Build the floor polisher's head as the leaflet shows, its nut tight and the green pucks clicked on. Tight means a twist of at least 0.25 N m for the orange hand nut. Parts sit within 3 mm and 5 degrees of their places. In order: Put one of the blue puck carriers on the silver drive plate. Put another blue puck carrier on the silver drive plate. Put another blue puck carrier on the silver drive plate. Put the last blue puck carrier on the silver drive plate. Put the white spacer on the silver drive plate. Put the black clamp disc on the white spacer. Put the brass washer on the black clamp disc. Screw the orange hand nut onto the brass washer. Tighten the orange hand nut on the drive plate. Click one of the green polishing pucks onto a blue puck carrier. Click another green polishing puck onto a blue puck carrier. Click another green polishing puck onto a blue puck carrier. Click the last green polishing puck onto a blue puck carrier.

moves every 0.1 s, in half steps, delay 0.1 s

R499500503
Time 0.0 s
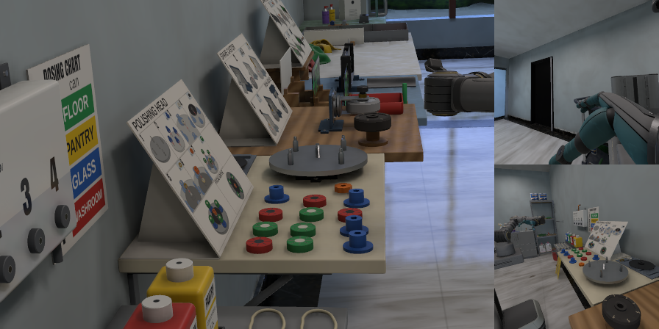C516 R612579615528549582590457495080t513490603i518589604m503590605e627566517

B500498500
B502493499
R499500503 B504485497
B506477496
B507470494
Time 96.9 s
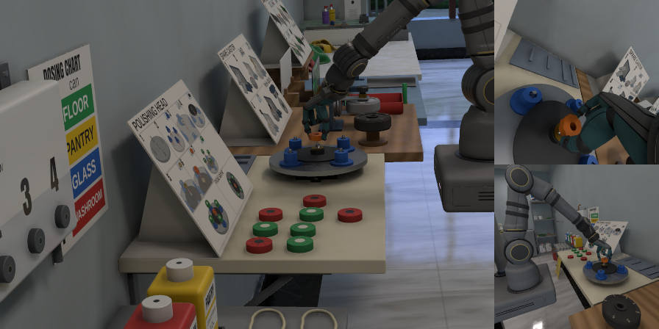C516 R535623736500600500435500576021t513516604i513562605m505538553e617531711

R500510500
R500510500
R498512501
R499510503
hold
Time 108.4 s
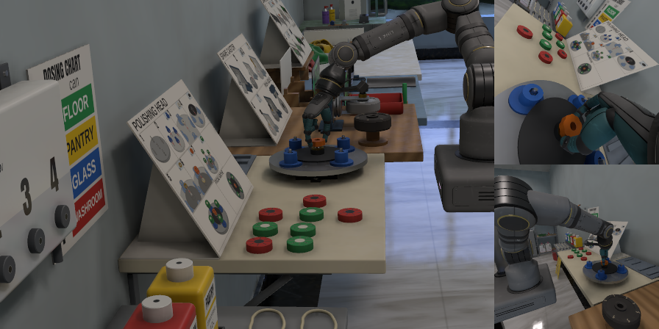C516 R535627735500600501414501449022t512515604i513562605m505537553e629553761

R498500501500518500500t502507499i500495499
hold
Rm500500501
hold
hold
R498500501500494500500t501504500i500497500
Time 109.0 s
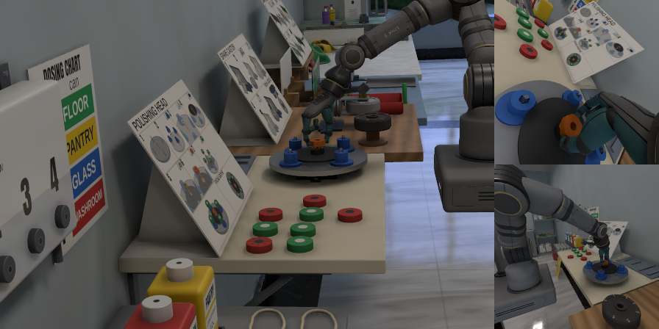C516 R535627735500600500408500460022t512515604i513563605m505537554e629550758

R498500501500488500500t499500500i500499500m500500499
R498500501500472500500t500499500i500501500
R500500500500454500500t500498500i500502500
R499500498500432500500t500498500i500502500
R498500501500414500500t500497500i500503500
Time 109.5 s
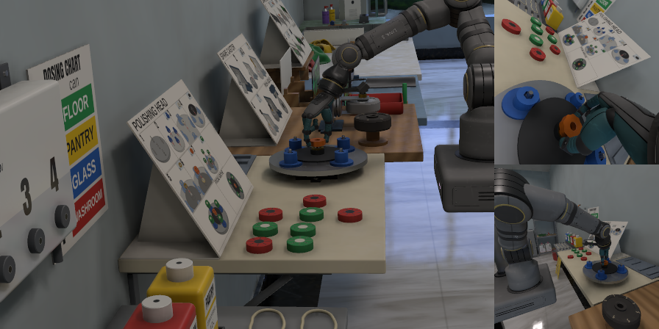C516 R535627735500600501423500437026t512513604i513565605m505537553e628560766

R498500501500396500500t500497500i500504500m500499504
R498502501501386497500i500503500m500500505
R499502498501380497500m500500505
R499500498501378497500m500500505
R499500498500378500500m500500504
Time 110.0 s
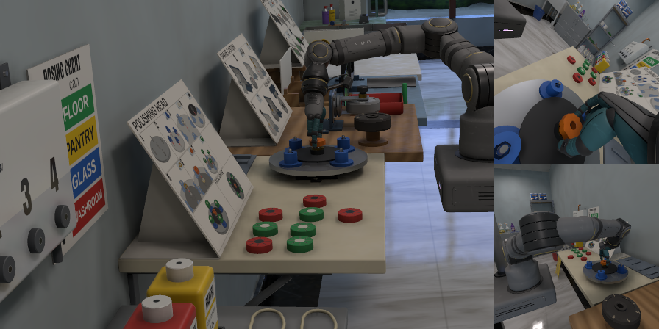C516 R535627736500600501490501400030t512510604i513568605m505537558e609577770

R499498498500378500500m500500503
R499500498502378499500
R500498500503378498500
R500498500503378498500e429482437
R500498500502378499500e445452432
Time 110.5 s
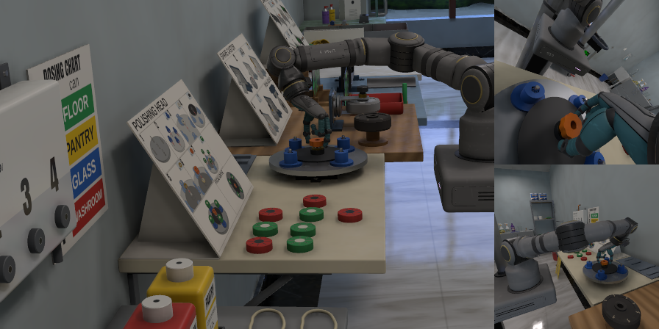C516 R535627735499600500577500436030t512510604i513568605m505537562e589580758

R499496498502378499500e463434431
R498496501503378501500e480428437
R500496500503378501500e494422441
R500498500502378499500e511410438
R500498500500378500500e524410445
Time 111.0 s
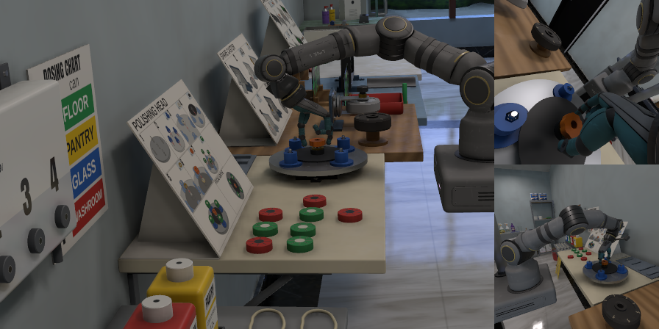C516 R534627735499600501596500527030t512510604i513568605m505537562e584563744

R501498502500378500500
R502498503500378500500
R501498502500378500500
R500498500502378499500
R500498500502380499500
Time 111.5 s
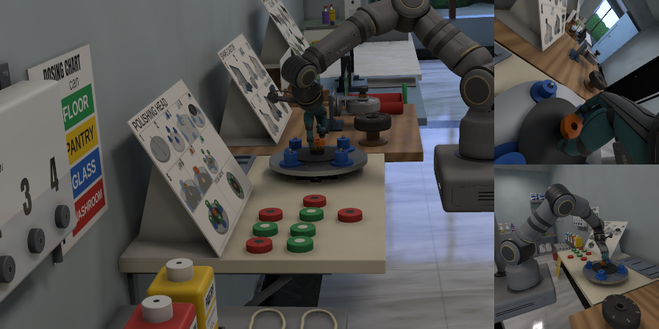C516 R534627735499600500532500595030t512510604i513568605m505537562e596548740

R500498500499380498500e587454511
R500498500499382498500
R500500500500392500500
R500500500500408500500e574486520
R500498500498430501500
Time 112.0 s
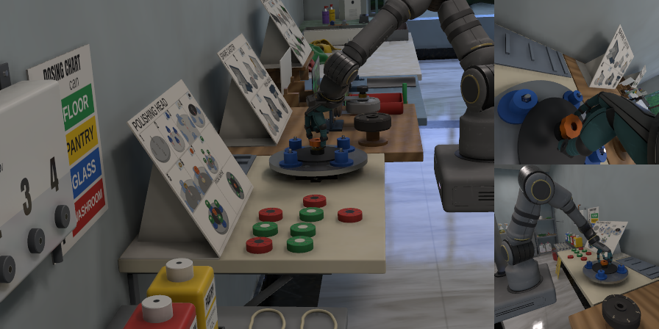C516 R535627735500600501439499579030t512510604i513568605m505537562e615540742

R499498503498452501500
R499498503498474501500
R498500501
hold
hold
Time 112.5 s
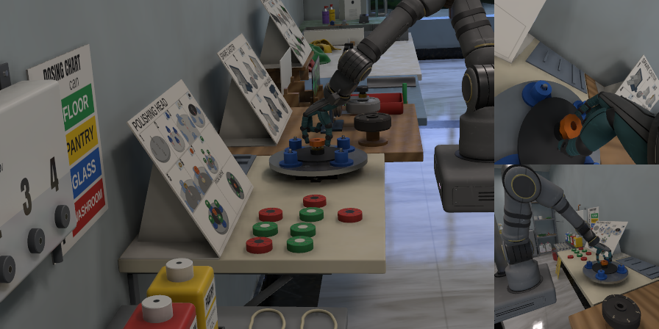C516 R535627735500600500423500563030t512510604i513568605m505537562e620540745

hold
Rt500505500i500495500
hold
Rt500505500i500495500
Rt500504500i500495500
Rt501500500i500499500
Rt500504499i500495499
Rt501509498i501490498m500500497
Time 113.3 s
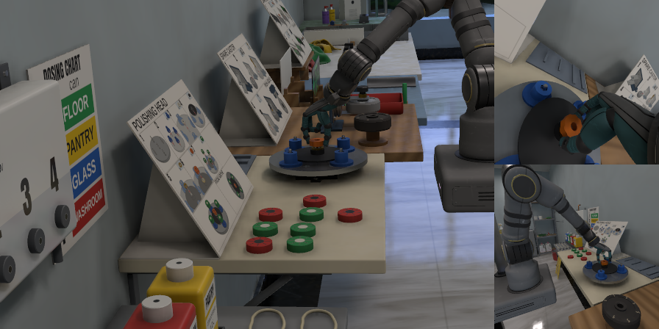C516 R535627735500600500423500564022t513515604i513563605m505537561e620540745

Rt500512498i501487498
R500500500500510500500i501488498
R500500500500528500500t500513498i501487497m500500497
R500500500500552500500t501513498i502486497
R501500502500572500500m500500497
R501500502500592500500i501486497e427516484
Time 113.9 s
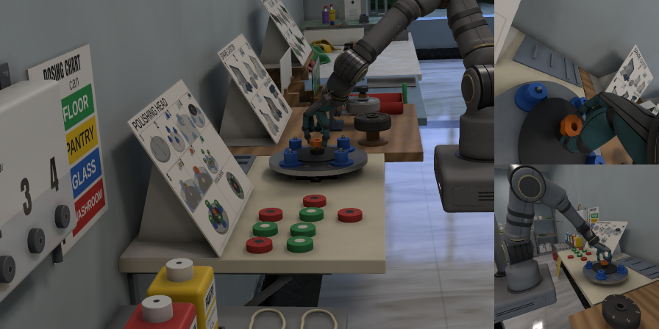C516 R534627735500600500443500582021t512516604i514563605m505537557e614540742

R500500500500608500500m500500498
R500500500500618500500m500500498
R500500500502622499500
R502500499502624499500m500501498
R502500499502624499500e428558495
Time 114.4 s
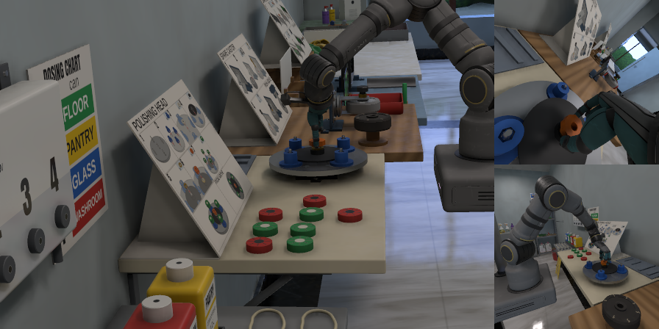C516 R534627736499600500531500595021t513516604i513563605m505537554e595548739

R502500499500624500500
R500500500500624500500
R499500498500624500500
R499500498500622500500
R499500498498622501500
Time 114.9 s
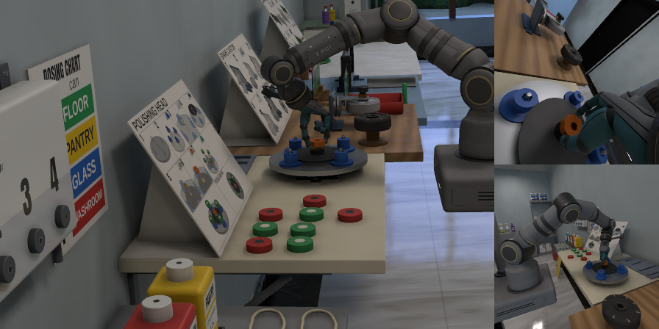C516 R535627736500600501598500517022t514516604i513563605m505538553e584560740

R499500498498624501500
R499500498499624503500e515516542
R499500498500624500500e536518563
R500500500500624500500t499511498i501488498e555522581
R500500500498624501500t499507499i501492499e573528592
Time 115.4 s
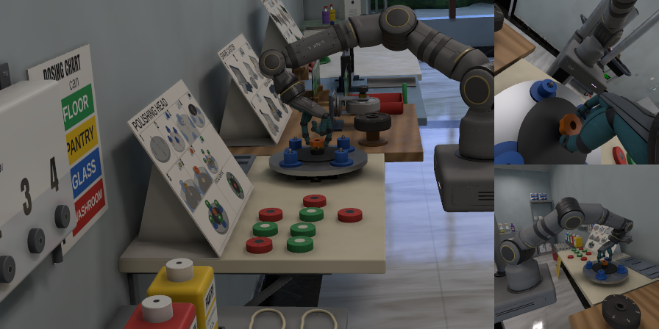C516 R535627735500600501576501435022t514516604i513562605m505538553e589565750

R498500501498624501500t499506499i500493499e591528591
R498500501498624501500t500507499m500500501e601532585
R500500500500624500500t501509499i500492499e610536576
R500500500500624500500t501510499i501491499e615532561
R498498501499626503500t502512498i501489498m500500499e610502536
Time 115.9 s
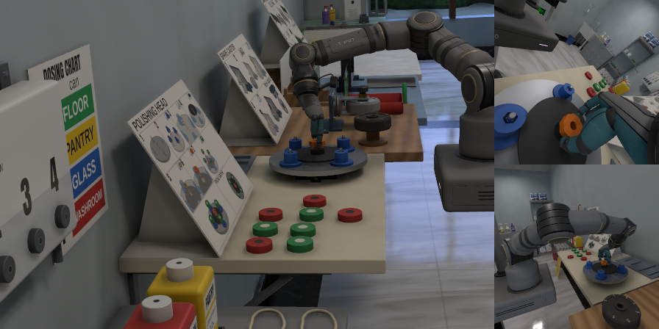C516 R535627735501600502488502401022t512515604i513562605m505538554e612571768

R498498501499624503500t502513498i501488498
R500498500498616501500t502514497i501487497
R500500500498602501500
R500500500498584501500
R500500500498562501500t503514497
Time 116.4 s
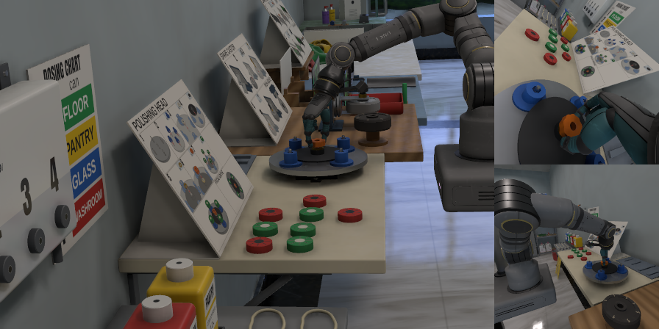C516 R535627735501600501414501449022t511515604i513562605m505538553e628555763

R500500500498538501500t503512498i501489498
R500500500500518500500t504513498i501488498
Rt504512498i501489498
Rt503508499i500493499
Rt503506499i500494499m500500501
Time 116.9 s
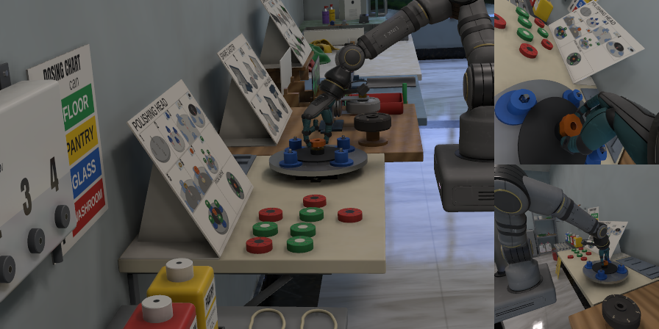C516 R535627735500600500408501460022t512515604i513562605m505538553e629549757

Rt503508499i501493499
Rt503509499i501491498
Rt502507499i501493499
R500498500500496500500t501502500i500498500
R500498500500488500500t500499500i500501500
R500498500500470500500t500499500i500501500
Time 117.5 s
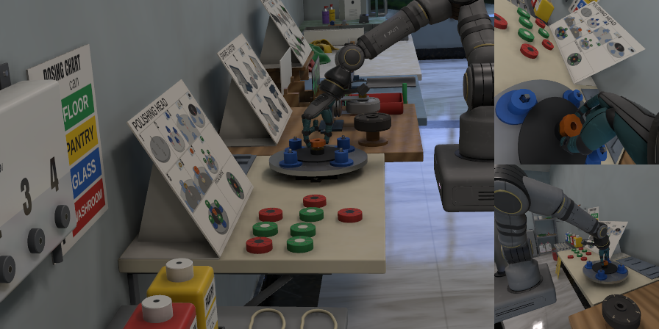C516 R535627735500600501410501456024t512514604i512564606m505538554e629550758

R497500499500454500500t500498500i500502500
R497500499500432500500t500497500i500502500
R498500501500414500500t500495500i500505500m500500501
R498500501500396500500i500504500m500499504
R500500500499386498500t501499500i500502500m500499506
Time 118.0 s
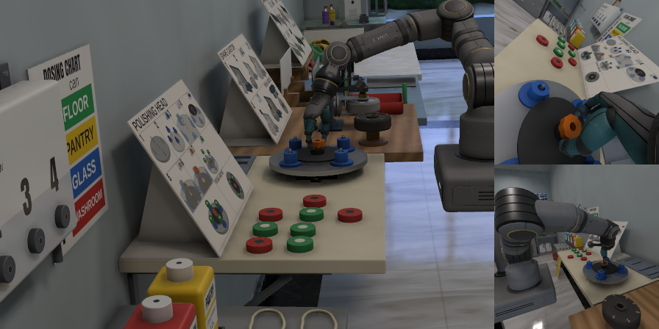C516 R535627735500600501454501411031t512509604i512569606m505537556e623568770

R499500498499380498500m500499506
R500500500501378497500m500500504
R498500501502378499500m500500503
R500500500502378499500
R499500498502378499500e405520446
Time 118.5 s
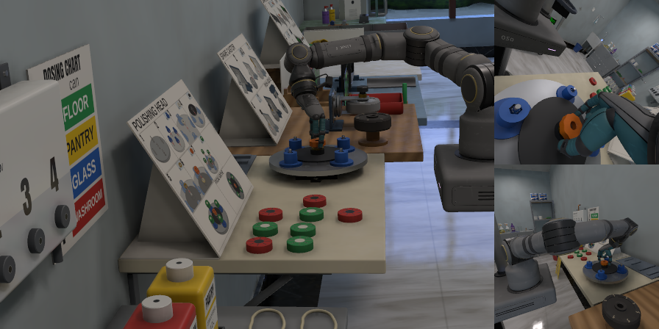C516 R535627735499600500547500412030t513510604i512569606m505537562e600579766

R499498498502378499500
R499498498502378499500e428480435
R499498498502378499500e447450431
R500496500503378501500e462434434
R498496501503378501500e480432440
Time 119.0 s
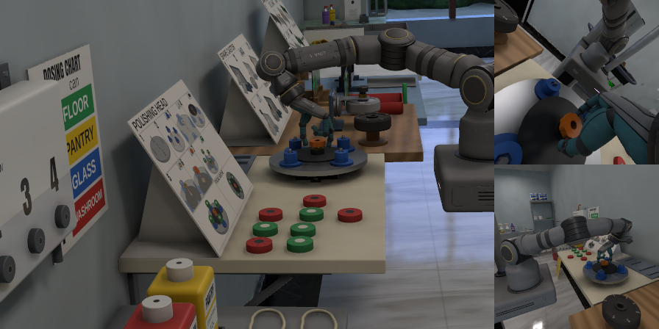C516 R535628735500600500598500479030t513510604i512569606m505537562e585574752

R498496501503378501500e494422441
R500498500502378499500e509412439
R501498502502378499500e525414451
R501498502502378499500
R501498502500378500500
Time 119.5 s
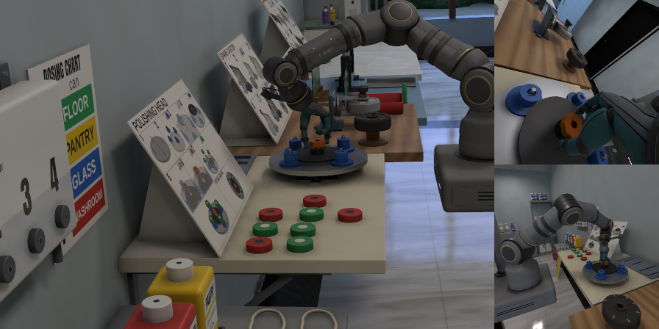C516 R534627735500600501573500569030t513510604i512569606m505537562e587557741

R501498502499378498500
R501498502500378500500
R500498500500380500500e578452515
R500498500500380500500
R500498500499382498500
